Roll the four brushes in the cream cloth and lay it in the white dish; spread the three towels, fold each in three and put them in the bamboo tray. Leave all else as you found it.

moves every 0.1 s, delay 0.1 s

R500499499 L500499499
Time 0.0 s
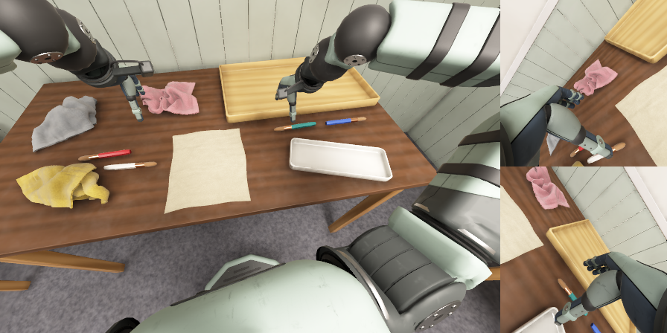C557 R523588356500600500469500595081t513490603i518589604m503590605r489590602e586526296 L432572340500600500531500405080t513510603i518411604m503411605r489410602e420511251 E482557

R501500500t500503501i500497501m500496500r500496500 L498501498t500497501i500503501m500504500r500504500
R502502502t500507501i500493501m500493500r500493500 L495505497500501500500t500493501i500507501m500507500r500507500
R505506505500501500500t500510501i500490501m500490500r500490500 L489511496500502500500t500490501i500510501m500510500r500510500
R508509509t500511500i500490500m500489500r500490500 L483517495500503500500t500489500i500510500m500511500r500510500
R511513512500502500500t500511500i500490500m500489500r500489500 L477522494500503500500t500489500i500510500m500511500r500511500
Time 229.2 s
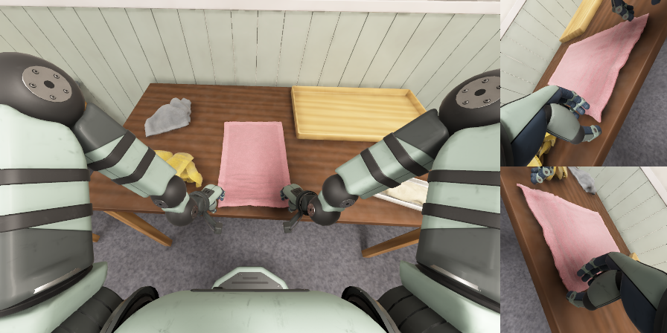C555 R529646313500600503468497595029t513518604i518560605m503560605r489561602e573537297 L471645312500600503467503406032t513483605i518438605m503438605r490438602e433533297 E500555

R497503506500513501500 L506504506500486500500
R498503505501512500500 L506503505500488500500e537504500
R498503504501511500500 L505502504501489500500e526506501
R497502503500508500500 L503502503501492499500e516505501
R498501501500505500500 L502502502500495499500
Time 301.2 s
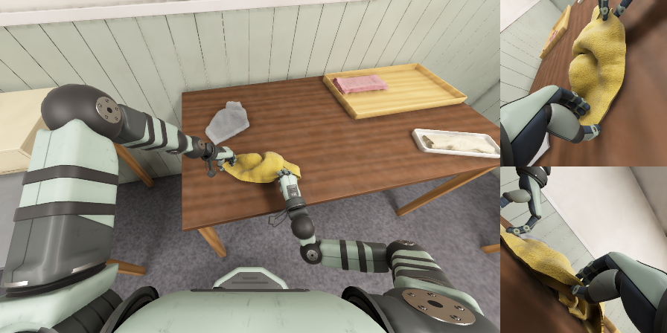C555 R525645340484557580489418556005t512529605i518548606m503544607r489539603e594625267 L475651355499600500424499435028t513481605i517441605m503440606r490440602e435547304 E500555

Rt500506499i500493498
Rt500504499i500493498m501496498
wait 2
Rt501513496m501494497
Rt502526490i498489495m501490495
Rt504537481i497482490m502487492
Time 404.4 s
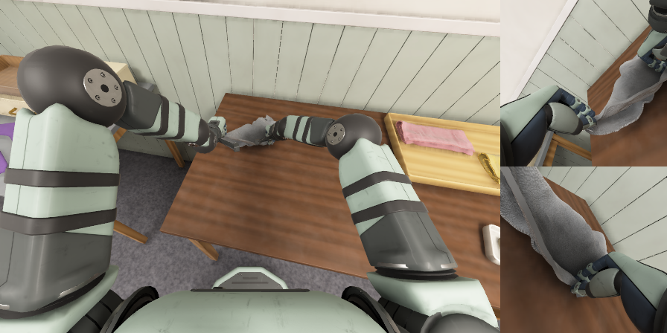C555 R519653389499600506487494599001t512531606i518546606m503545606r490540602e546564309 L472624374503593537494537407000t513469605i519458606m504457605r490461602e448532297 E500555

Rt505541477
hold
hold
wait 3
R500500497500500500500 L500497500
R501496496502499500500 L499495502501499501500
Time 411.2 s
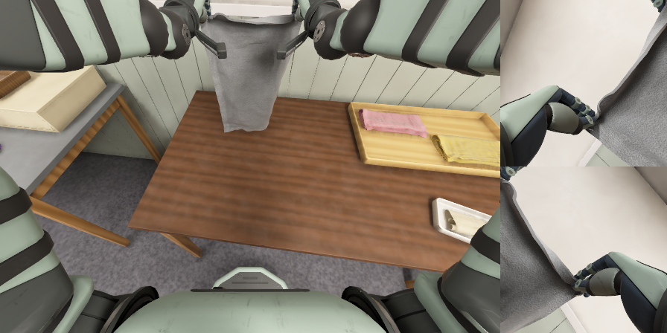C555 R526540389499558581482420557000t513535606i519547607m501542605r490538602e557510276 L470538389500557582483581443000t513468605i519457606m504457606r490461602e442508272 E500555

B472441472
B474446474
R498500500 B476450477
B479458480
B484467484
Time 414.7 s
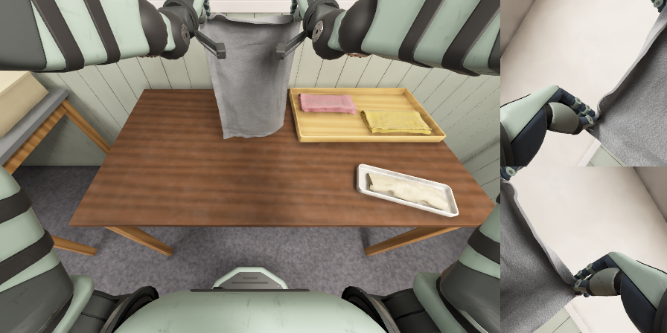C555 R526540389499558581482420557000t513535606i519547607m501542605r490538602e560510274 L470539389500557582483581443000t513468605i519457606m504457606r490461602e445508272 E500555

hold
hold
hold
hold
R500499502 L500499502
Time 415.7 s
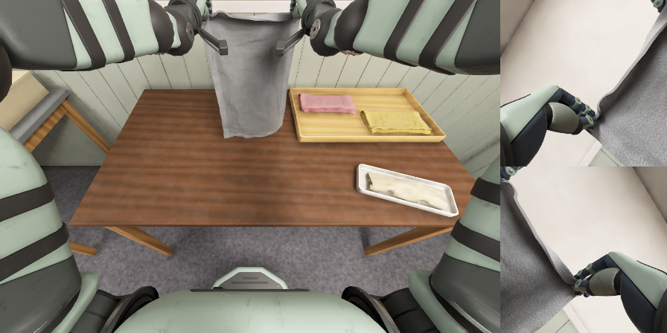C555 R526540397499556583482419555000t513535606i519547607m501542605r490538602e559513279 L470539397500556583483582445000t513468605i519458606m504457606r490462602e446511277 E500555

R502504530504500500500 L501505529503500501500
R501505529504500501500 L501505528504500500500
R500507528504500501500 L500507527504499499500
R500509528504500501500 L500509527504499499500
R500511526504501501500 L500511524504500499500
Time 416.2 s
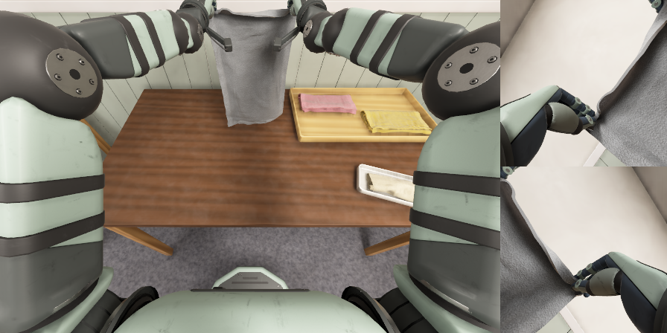C555 R527544413499551586483415550000t513535606i519547607m501542605r490538602e555524292 L471542413499551586484585449000t513468605i519458606m504457606r490462602e449523290 E500555

R500510522504501501500 L500511520504500499500
R499507514 L500507513
R500504506502500500500 L500503507502500500500
R500501500 L500500501
hold
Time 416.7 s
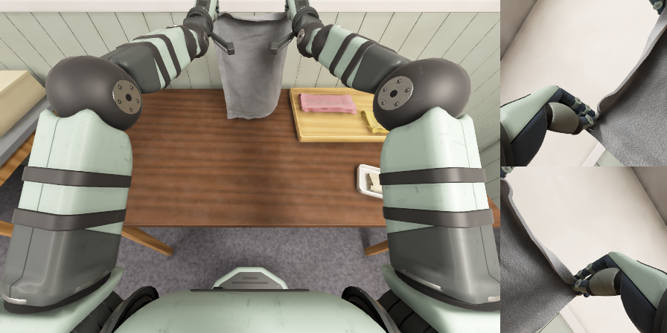C555 R527548422499547588484413546000t513535606i519547607m501542605r490538602e551536300 L471547421499547588485587453000t513468605i519458606m504457606r490462602e451535298 E500555

R500499498
hold
hold
hold
R500501495 L499501495
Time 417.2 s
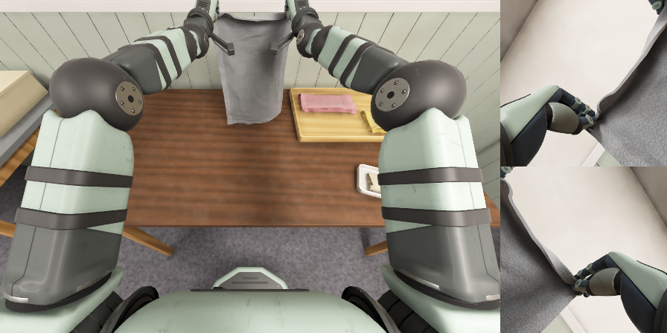C555 R527548423499547588484413546000t513535606i519547607m501542605r490538602e551537300 L471547422499547588485587454000t513468605i519458606m504457606r490462602e451536299 E500555

R500504492499500500500 L499503492499500500500
R500508487497500500500 L499508487497500500500
R500512483496500500500 L500513483495500500500
R501517480495500500500 L500517480494500500500
R501520478494500500500 L500520478494500500500
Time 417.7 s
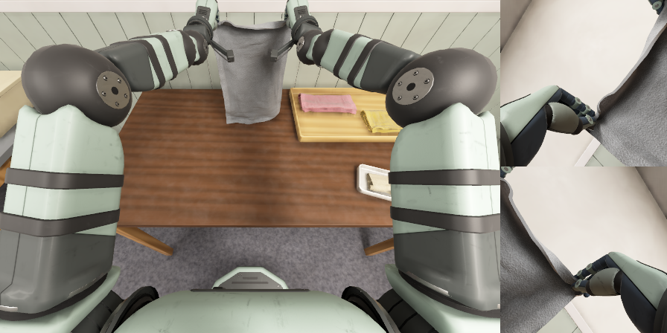C555 R527553418499551586484415550000t513535606i519547607m501542605r490538602e552533298 L471552417499551586484585449000t513468605i519458606m504457606r490462602e450531296 E500555

R500521477493500500500 L500521477494500500500
R500521477494500500500 L499521477494499500500
R500522477494500500500 L499522477494499500500
R500522478494500500500 L500521478494500500500
R500521478494500500500 L500522478494500500500
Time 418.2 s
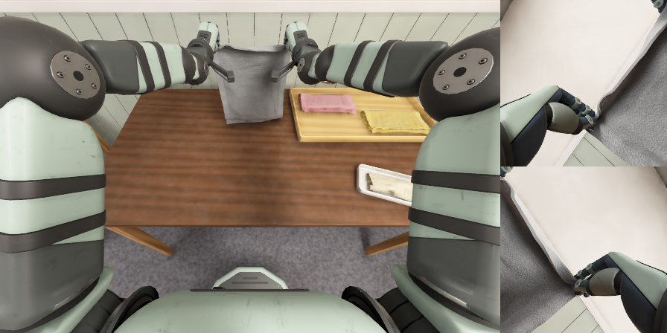C555 R527565406499560580484421559000t513535606i519547607m501542605r490538602e556526293 L471564405499560580485579440000t513468605i519458606m504457606r490462602e449524291 E500555

R500521477494500500500 L500522477494500500500
R500521477495500500500e507498497 L500521477494500500500
R499522477495500500500e507499498 L500521477495500500500
R500521478494500500500 L500521478495500500500
R500521478494500500500 L500521478494500499500
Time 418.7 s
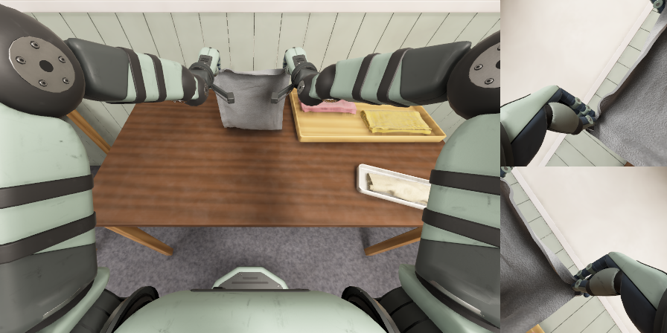C555 R527577395499568573484427567000t513535606i519547607m501542605r490538602e560523290 L471576394499568573485572433000t513468605i519458606m504457605r490462602e448520288 E500555

R500521478495500500500 L499522477494500500500
R500522477495500500500 L499522477495500500500
R500521477494500500500 L500521477495500500500
R500522477494500500500 L501521477494500500500
R500521477495501500500 L500521477494500500500
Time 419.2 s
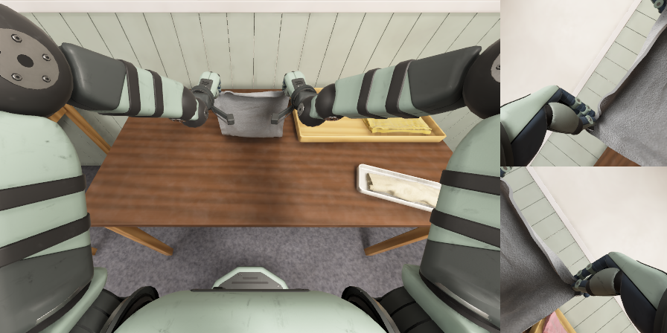C555 R527589383499575566483435574000t513535606i519546607m501542605r490538602e562522288 L471588382499575566485565426000t513468605i519458606m504457605r490462602e447519286 E500555

R500521477495500499500 L500521477495500500500
R499521477495500499500 L499521477495500500500
R500521478495500500500 L500521477495500500500
R500522477494500500500 L500522477495500500500
R501522477494500500500 L501522477494500500500
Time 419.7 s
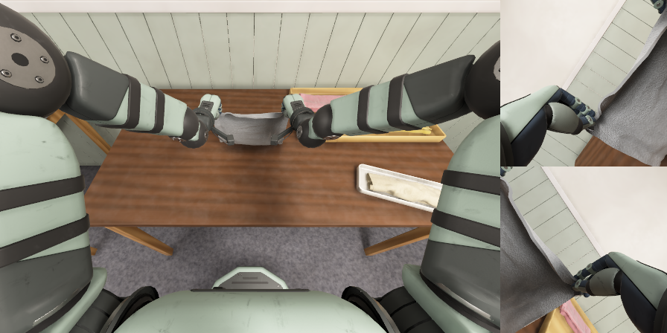C555 R527600372499581559483442579000t513535606i519546607m501542605r490538602e562522289 L471599370499581559485558420000t513468605i519458606m504457605r490462602e447518286 E500555

R500521477495500500500 L500521477494500500500
R500521477495500500500 L500521477495500500500
R500522477495500500500 L500521477495500500500
R499521478495500500500 L500521477495500500500
R500521478494500500500 L500521477494500500500
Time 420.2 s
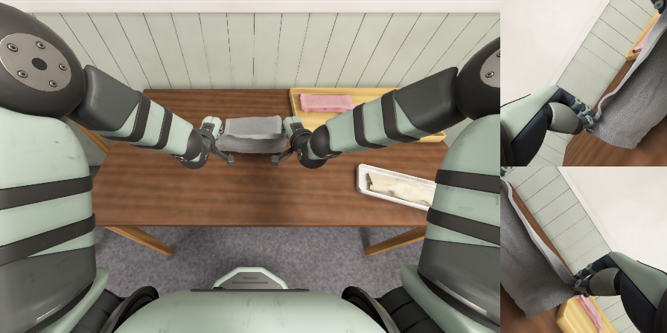C555 R528612360499586551483449585000t513535606i519546607m501542605r490538602e562523290 L471611359499586551485550415000t513468605i519458606m504457605r490462602e448520287 E500555

R500521477493501500500 L500522477493499500500
R500521477493501500500 L500521478493499500500
R499521477492500500500 L500521477492500500500
R500522478492500500500e499508507 L500521477492500499500
R500522478492501500500e498510508 L500522477492499499500
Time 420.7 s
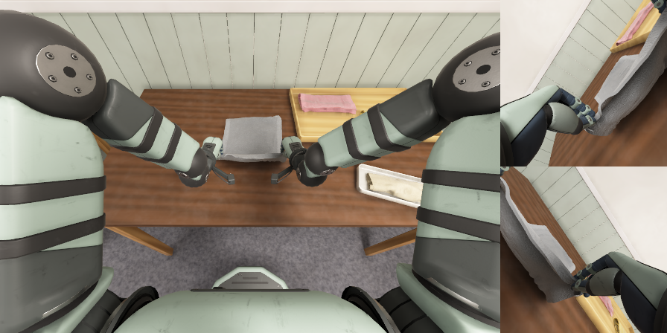C555 R528624348499592540484461591000t513535606i519546607m501542605r490538602e560526293 L471623347499592539485539409000t513468605i519458606m504457605r490462602e450523290 E500555

R500522477492501500500 L500522477492499500500
R500521477493500500500 L501521478493500500500
R499520477493500500500 L500521477493500500500
R499520477492501500500 L500520476492499500500
R499520476492501500500 L500520476492499500500
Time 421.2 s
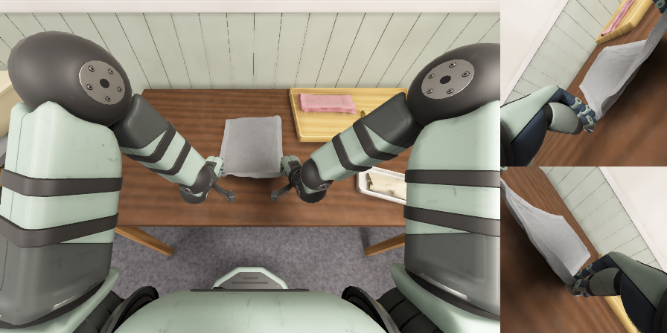C555 R528636336500596527485473595000t513535606i519546607m501542605r490538602e558531297 L471635335500596527487526404000t513468605i519458606m504457605r490462602e453528294 E500555

R500519476492500500500 L501519476492500500500
R500519476491500500500 L501519475491500500500
R500519476491500500500 L500518475491500500500
R500516477492500500500 L500516477492500500500
R500513480493500500500 L500514480493500500500
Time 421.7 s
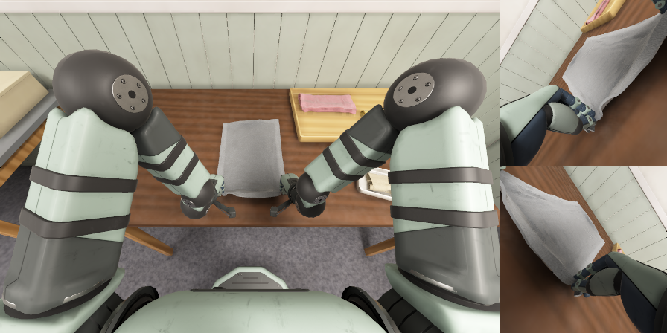C555 R528646323500599512485489598000t513535606i519546607m501542605r490538602e555536300 L471645322500599512487512402000t513468605i519458606m504458605r490462602e456533297 E500555

R499509485495500500500 L500509485495500500500
R499506490497500500500 L500505490497500500500
L500502494
R500500497
hold
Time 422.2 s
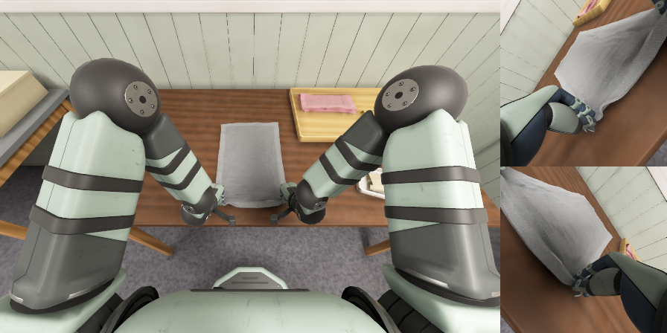C555 R528650318500600505485495599000t513535606i519546607m501542605r490538602e553539302 L472649317500600505487505401000t513468605i519458606m504458605r490462602e458535298 E500555

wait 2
R500501498t504538479i496475488 L499501499t505465480i496522488
R501502497t503526487i497484492m502497497r499506501 L499502497t503475488i498513494m500503497r499495501
R501502497t500502497i499501499m502510501r499512501 L498502496t501497497i499495499m499490500r499488501
R501501497t498484499i498514500m501517501r499520501 Lt501513500i500483501m500482501r499481501
R501500497t497481499i495517499m501515500r500519500 L499500497499500500500t503516500i503482499m500483500r500480500
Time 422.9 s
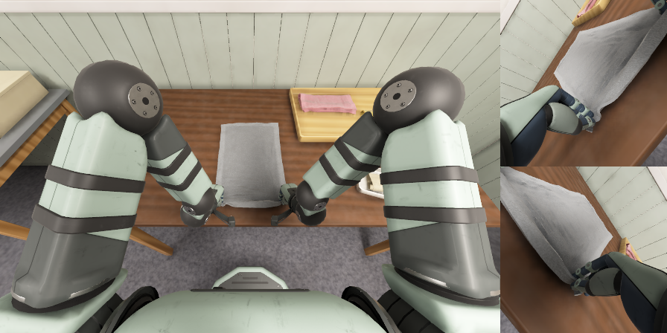C555 R528651317500600505485495599000t515535605i523547607m502544604r489543603e553540302 L471649316500600505487505401000t510468604i515456606m503454605r489457603e458536299 E500555

R501499496499500500500t499482499i497514498m501513500r501511499 L499500497t502516501i502484499m500489500r501488499
Rt500492500i498505499m501506500r501505499 L499499496499500500500t500507500i501494499m500496500
R500499497499500500500t500498500m500502500 L500499496i500499500
R500499497499500500500i500498500 L500499497499500500500
R500498497498500500500t500501500 L500499497498500500500m500501500
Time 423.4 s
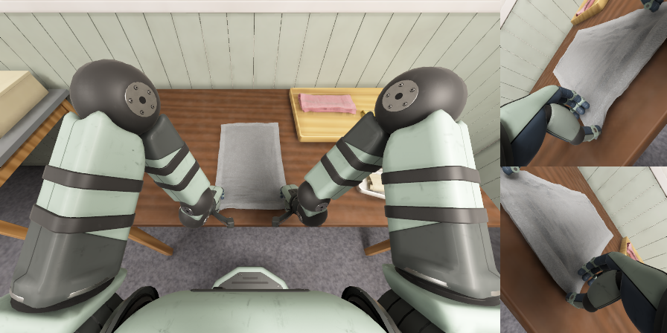C555 R529651316500600504485496599034t512516604i517563605m504562605r490561602e554539302 L471650315500600504487503401033t513483604i518438605m503438605r490439602e457536299 E500555

R499498497 L500498497
R499497496 L501497497
R499495497499500500500 L501495497499500500500
R499493498498500500500 L501493498498500500500
R498492498498500500500 L501491498498500500500
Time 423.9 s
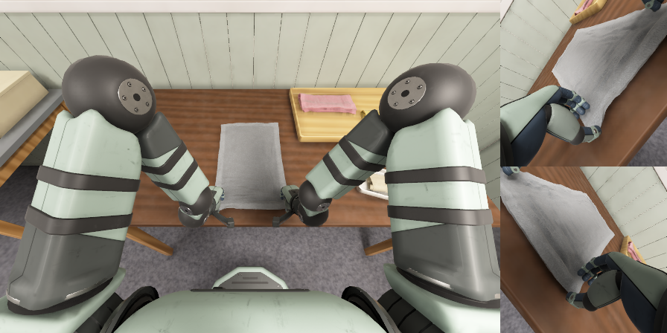C555 R529649315500600501485499599032t513517604i518561605m503562605r490561602e555538301 L471648314500600501487501401032t513483604i518438605m503439605r490438602e456534298 E500555

R498491498498500500500 L501491499498500500500
R498492499 L501492499
R499494500 L501494500
R499496500
hold
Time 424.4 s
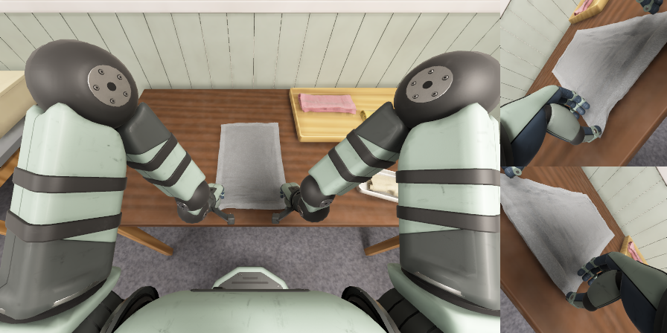C555 R528646315500600498485502599032t513517604i518561605m503562605r490561602e556533299 L471645314500600498487498401032t513483604i518438605m503439605r490438602e454530295 E500555

L500499500
R500500499
hold
R499500499 L500500498
R497501498 L500502497500499500500
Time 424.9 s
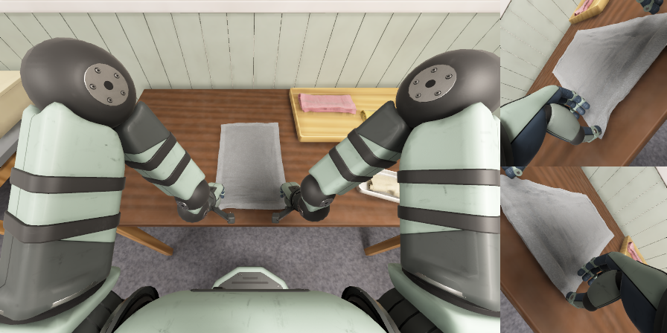C555 R528646315500600498485501599032t513517604i518561605m503562605r490561602e556533298 L471644314500600498487498401032t513483604i518438605m503439605r490438602e453529295 E500555

R495503497501501500500 L499504496501498500500
R494505496 L499506496
R495507497501502499500 L500507496501498500500
R495509497501502500500 L500509497501498500500
R497509498 L500509498
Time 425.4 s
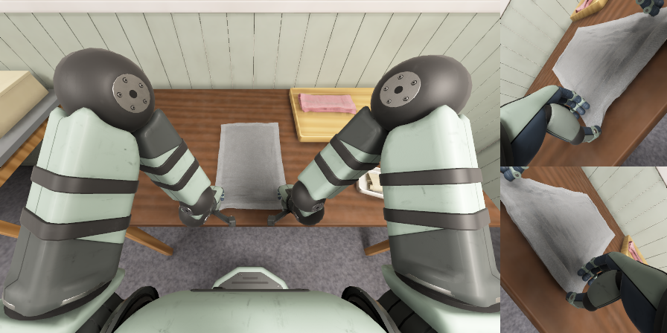C555 R526648314500600500487500599032t513517604i518561605m503562605r490561602e549535300 L471647313500600500490500400032t513483604i518438605m503439605r490438602e458532296 E500555

R498508499 L500508499
R499506499 L500505499
R499504499 L500503499
hold
L500500499500499500500
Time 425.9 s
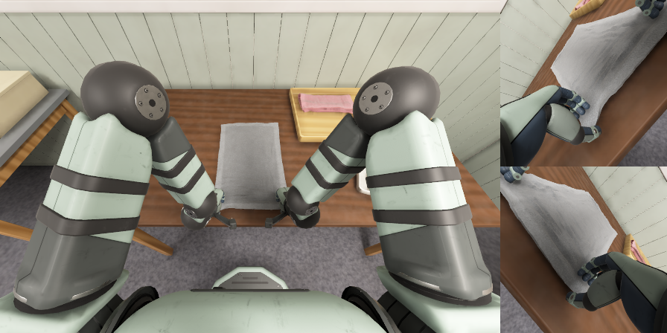C555 R525652314500600500488500599032t513517604i518561605m503562605r490561602e546539302 L471651313500600500491500400032t513483604i518438605m503439605r490438602e460536298 E500555

hold
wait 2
R500500499 L500500499
R500501499 L500501499
R500502499 L500502499
R500502499
